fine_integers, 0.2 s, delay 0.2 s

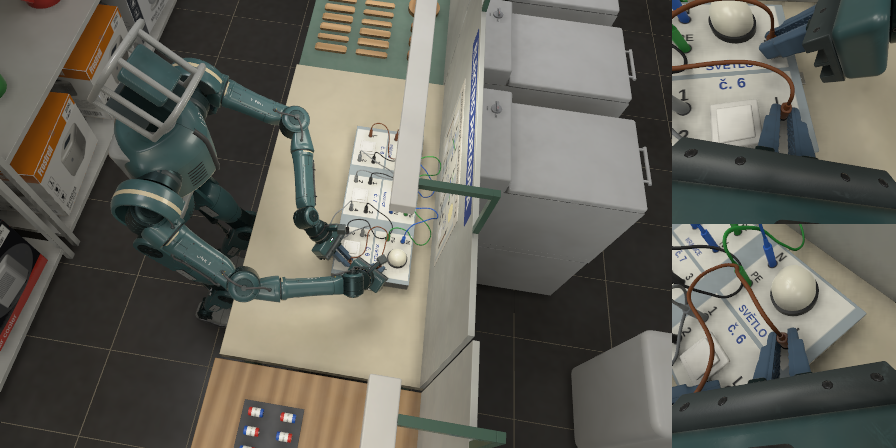R 674 -127 60, 35 61 -71, 87 -50 0, 11. L 571 -121 62, 67 -25 -70, -35 -94 0, 11. Base. Camera 599 -794 1572, -5 47 -88, 99 16 3
67389,-12677,6040,-22458,-12994,-9323,1095,57144,-12112,6155,27316,-4956,11553,1072,0,0,0

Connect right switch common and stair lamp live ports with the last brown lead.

67566,-12815,5932,-22467,-12989,-9306,2295,57136,-12117,6026,27395,-4967,11397,2271,-9,4,0
